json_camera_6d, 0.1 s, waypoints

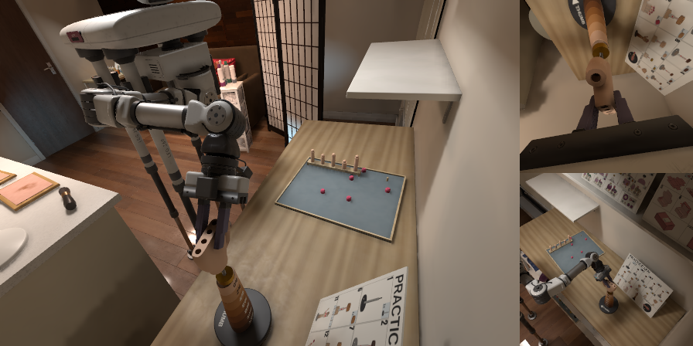R -91 123 438, -12 99 -6, 94 9 -33, 27. Base. Camera 680, -14 -79 -60
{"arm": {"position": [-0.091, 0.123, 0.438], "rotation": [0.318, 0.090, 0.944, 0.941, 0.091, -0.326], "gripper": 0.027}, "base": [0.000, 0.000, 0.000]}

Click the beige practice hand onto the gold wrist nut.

{"arm": {"position": [-0.084, 0.145, 0.454], "rotation": [0.315, 0.094, 0.944, 0.942, 0.094, -0.324], "gripper": 0.000}, "base": [0.001, 0.000, 0.000]}
